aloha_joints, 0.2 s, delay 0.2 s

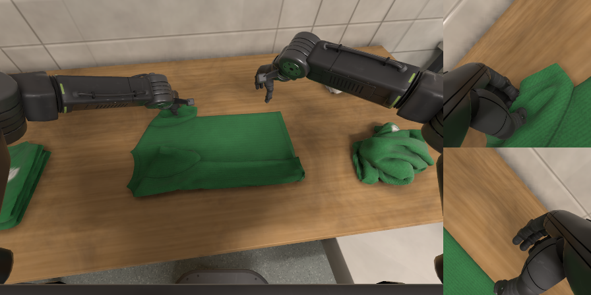R joints 82 37 -89 88 60 -57 43, 629 -125 902, 0 1 -100, 96 28 0, 50, tips 13 8 104, 18 71 106, 3 71 106, -11 71 102, -23 73 92. L joints 89 32 -115 84 50 -49 81, 629 152 812, 0 -1 -100, -100 -8 0, 1, tips 14 -39 99, 17 -52 104, 4 -53 103, -10 -53 102, -23 -55 92. Torso joints 675. Base. Head 0 55. Camera 126 0 1334, 57 0 -82, 0 -100 0
[1.548, 0.550, -2.012, 1.468, 0.870, -0.863, 1.409, 0.02, 0.014, -0.039, 0.099, 0.017, -0.052, 0.104, 0.004, -0.053, 0.103, -0.010, -0.053, 0.102, -0.023, -0.055, 0.092, 1.437, 0.648, -1.550, 1.535, 1.042, -0.988, 0.749, 0.62, 0.013, 0.008, 0.104, 0.018, 0.071, 0.106, 0.003, 0.071, 0.106, -0.011, 0.071, 0.102, -0.023, 0.073, 0.092, 0.675, 0.000, 0.000, 0.000, -0.001, 0.960]

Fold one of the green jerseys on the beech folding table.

[1.543, 0.557, -2.014, 1.482, 0.862, -0.867, 1.418, 0.05, 0.014, -0.034, 0.102, 0.017, -0.048, 0.104, 0.004, -0.052, 0.104, -0.010, -0.049, 0.102, -0.023, -0.051, 0.092, 1.437, 0.647, -1.550, 1.532, 1.043, -0.988, 0.747, 0.62, 0.013, 0.008, 0.104, 0.018, 0.071, 0.105, 0.003, 0.072, 0.106, -0.011, 0.071, 0.102, -0.023, 0.074, 0.092, 0.675, 0.000, 0.000, 0.000, -0.001, 0.961]
